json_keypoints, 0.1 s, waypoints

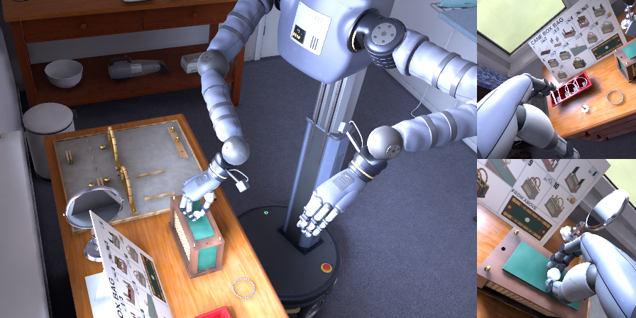R 571 100 151, 1 0 -100, 95 -30 1, 13, tips 15 32 124, 24 59 125, 6 61 125, -10 43 56, -22 42 51. L 459 419 363, 0 0 -100, -99 17 0, 96, tips 15 12 123, 21 -106 124, 4 -106 125, -13 -107 122, -28 -104 102. Base. Camera 1156 828 1202, -53 -53 -67, -76 64 9
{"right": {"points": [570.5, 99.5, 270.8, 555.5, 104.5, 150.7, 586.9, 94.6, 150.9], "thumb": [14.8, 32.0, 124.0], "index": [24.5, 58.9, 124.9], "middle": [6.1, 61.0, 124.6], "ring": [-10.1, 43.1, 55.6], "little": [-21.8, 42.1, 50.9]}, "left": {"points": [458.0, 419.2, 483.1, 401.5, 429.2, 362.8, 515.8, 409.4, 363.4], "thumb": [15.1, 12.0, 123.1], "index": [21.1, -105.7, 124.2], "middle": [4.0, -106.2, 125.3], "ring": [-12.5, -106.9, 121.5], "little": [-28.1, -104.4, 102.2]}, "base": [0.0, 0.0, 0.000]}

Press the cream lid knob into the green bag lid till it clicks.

{"right": {"points": [571.6, 99.7, 270.2, 554.0, 104.5, 150.2, 588.3, 93.6, 150.2], "thumb": [14.8, 29.8, 124.0], "index": [24.5, 60.8, 124.9], "middle": [6.1, 62.9, 124.6], "ring": [-10.2, 43.4, 55.4], "little": [-21.4, 42.1, 50.8]}, "left": {"points": [460.9, 418.8, 482.2, 404.1, 428.8, 362.1, 518.4, 409.0, 362.4]}}
